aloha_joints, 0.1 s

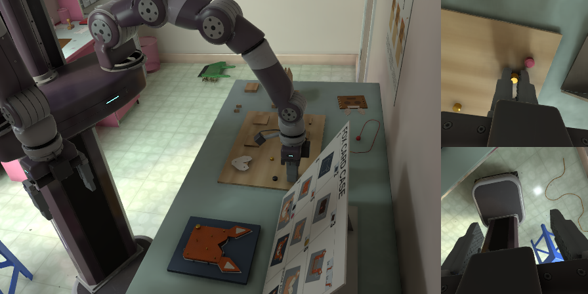R joints -5 7 32 131 0 10 5, 287 -168 221, 0 0 -100, 0 -100 0, 94. L joints 19 70 21 58 0 31 5, 513 346 22, 0 0 -100, 42 -91 0, 11. Torso joints 803. Base. Camera 962 -363 746, -58 57 -59, 75 65 -11
[0.334, 1.230, 0.364, 1.005, 0.006, 0.536, 0.095, 0.12, -0.088, 0.120, 0.556, 2.291, -0.005, 0.176, 0.094, 1.00, 0.803, 0.000, 0.000, 0.000]

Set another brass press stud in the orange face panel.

[0.331, 1.195, 0.374, 1.033, 0.006, 0.534, 0.099, 0.00, -0.088, 0.120, 0.556, 2.291, -0.005, 0.175, 0.092, 1.00, 0.803, 0.000, 0.000, 0.000]
